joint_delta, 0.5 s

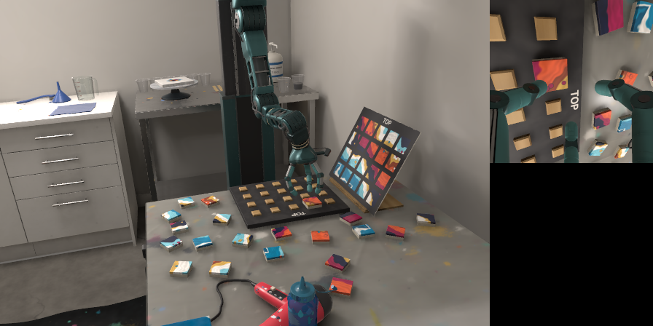R joints -7 19 79 21 -110 37, 507 87 87, 36 1 -93, 83 -47 31, 71, tips 0 -44 152, 37 22 152, -38 22 152. Torso joints 741. Base. Camera 1723 -319 705, -92 15 -37, 18 98 -6

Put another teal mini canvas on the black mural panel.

R564607275668614865501t500500500i500500500m499500500 B500500500
